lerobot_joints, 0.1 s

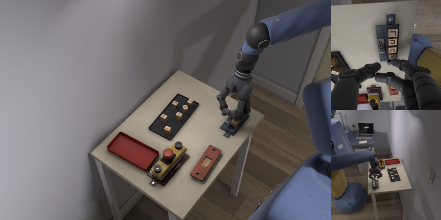R joints 115 50 -122 127 -57 17 -27, 578 -185 77, -12 29 -95, -97 -23 6, 6, tips 0 -25 176, 15 23 178, -15 -15 154. Torso joints 565. Camera -121 514 1294, 55 -32 -77, -53 -85 -3
{"j1.pos": 115.0, "j2.pos": 50.2, "j3.pos": -121.6, "j4.pos": 126.8, "j5.pos": -56.9, "j6.pos": 16.8, "j7.pos": -26.8, "grip.pos": 4, "thumb_x.pos": 0.0, "thumb_y.pos": -24.6, "thumb_z.pos": 176.4, "index_x.pos": 15.2, "index_y.pos": 22.6, "index_z.pos": 178.5, "middle_x.pos": -15.2, "middle_y.pos": -14.9, "middle_z.pos": 153.8, "t1.pos": 565.1}

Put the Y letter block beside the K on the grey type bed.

{"j1.pos": 116.2, "j2.pos": 45.1, "j3.pos": -122.6, "j4.pos": 124.2, "j5.pos": -56.7, "j6.pos": 16.3, "j7.pos": -47.6, "grip.pos": 4, "thumb_x.pos": 0.0, "thumb_y.pos": -25.1, "thumb_z.pos": 176.3, "index_x.pos": 15.2, "index_y.pos": 23.1, "index_z.pos": 178.5, "middle_x.pos": -15.2, "middle_y.pos": -14.7, "middle_z.pos": 153.3, "t1.pos": 564.9}
